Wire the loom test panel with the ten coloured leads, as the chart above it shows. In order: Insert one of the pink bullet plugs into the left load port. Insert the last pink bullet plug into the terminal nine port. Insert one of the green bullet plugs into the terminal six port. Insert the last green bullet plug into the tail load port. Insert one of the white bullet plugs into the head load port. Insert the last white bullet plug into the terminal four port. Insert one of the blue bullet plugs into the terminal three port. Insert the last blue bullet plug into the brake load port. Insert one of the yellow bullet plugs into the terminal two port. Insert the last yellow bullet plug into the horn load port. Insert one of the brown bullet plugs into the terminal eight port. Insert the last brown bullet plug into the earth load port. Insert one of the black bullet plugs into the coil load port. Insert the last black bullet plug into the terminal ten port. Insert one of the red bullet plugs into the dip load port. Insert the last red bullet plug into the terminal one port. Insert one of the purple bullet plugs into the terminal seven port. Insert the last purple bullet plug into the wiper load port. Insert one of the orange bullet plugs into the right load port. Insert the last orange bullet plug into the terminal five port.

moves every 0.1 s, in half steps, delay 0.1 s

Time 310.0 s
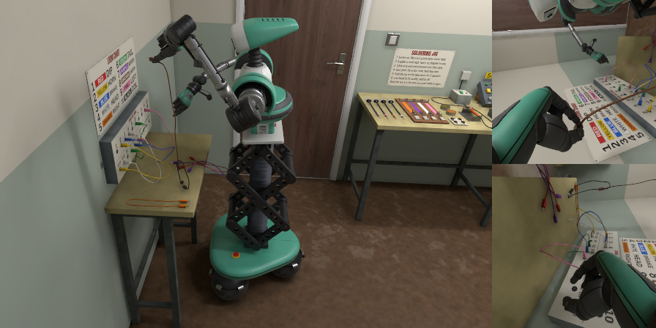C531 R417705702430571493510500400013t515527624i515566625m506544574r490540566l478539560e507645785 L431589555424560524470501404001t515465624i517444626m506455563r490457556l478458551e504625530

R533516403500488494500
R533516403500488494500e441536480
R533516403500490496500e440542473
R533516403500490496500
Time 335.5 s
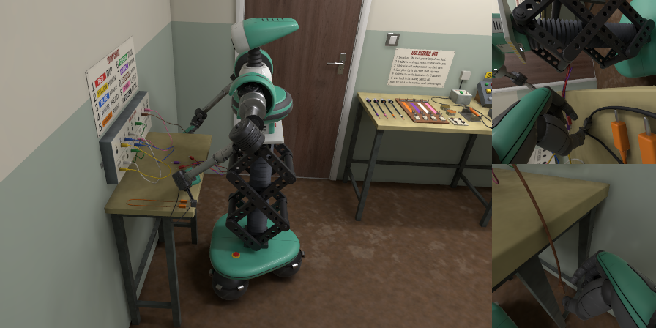C531 R429773732520581446404506474013t515527625i515566625m506544574r490540566l478539560e501675774 L444734584450567555426500432010t515471624i515435625m507457574r490460566l479461559e508643529

R502500488
R502500494
hold
R501500498
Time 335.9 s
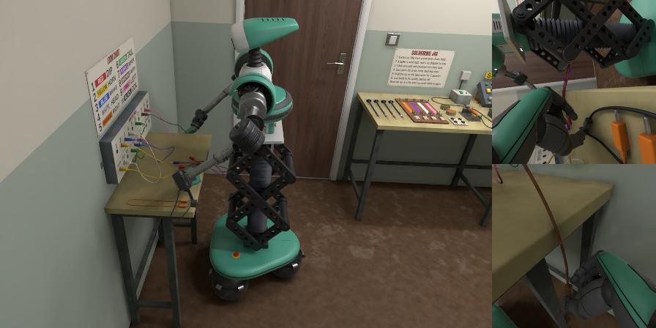C531 R429773730520582446404506474013t515527625i515566625m506544574r490540566l478539560e502675774 L444734584450567555426500432010t515471624i515435625m507457574r490460566l479461559e508643529

Rt500504500i500498500
Rt500506500i500496500
Ri500496500
Rt500505500i500495500
Rt500505500i501495500
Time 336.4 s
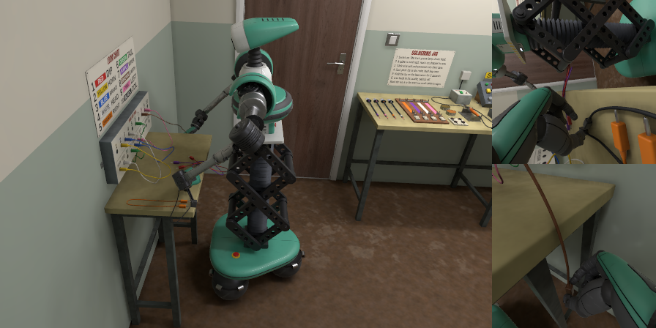C531 R429773730520582446404506474007t515532625i515563625m506544574r490540566l478539560e502675774 L444735584450567555426500432010t515471624i515435625m507457574r490460566l479461559e508643529

Rt500505500i501495500
Rt500505500i501495500
Rt500506498i500494498
Rt501516493i502484493m500500497r500501498l501500498
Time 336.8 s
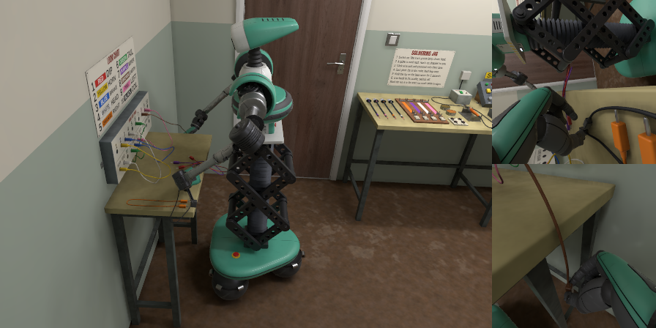C531 R429773730520582446404506474001t515535625i516560626m506544574r490540566l478539560e502675774 L444735584450567555426500432010t515471624i515435625m507457574r490460566l479461559e508643529

Rt503526488i504475488r500500497
Rt503527487i505474487m500500497l501501497
Rt504527488m500500497r500500497
Rm500500497r500500497l501500497
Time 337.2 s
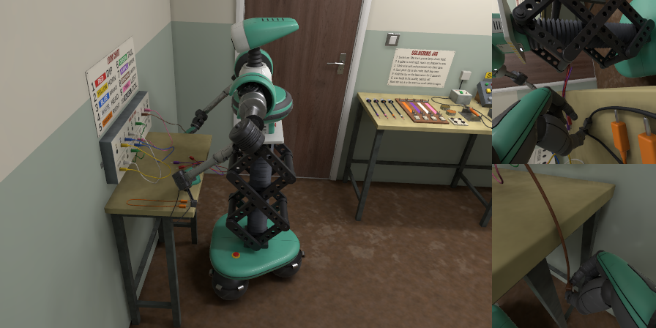C531 R429773730520582446404506474000t515537624i517558625m506544571r490540563l479539558e502675774 L444735584450567555426500432010t515471624i515435625m507457574r490460566l479461559e508643529

Rm500500497l500500498
Rm500500497r500500497l500500498
Rm500500497l500500498
hold
R499496502m500500497r500501498l500501498
